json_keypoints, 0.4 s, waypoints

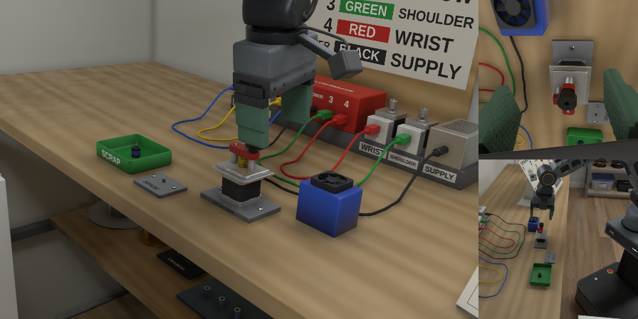R 555 -169 1006, 12 -7 -99, -88 46 -13, 76. Camera -60 -227 1193, 92 15 -36, 18 -98 7
{"arm": {"points": [540.8, -161.3, 1125.4, 597.0, -191.5, 1012.8, 512.4, -146.9, 1000.0]}}

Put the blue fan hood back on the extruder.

{"arm": {"points": [518.9, -179.4, 1121.4, 588.6, -191.8, 1013.1, 493.8, -194.7, 995.4]}}
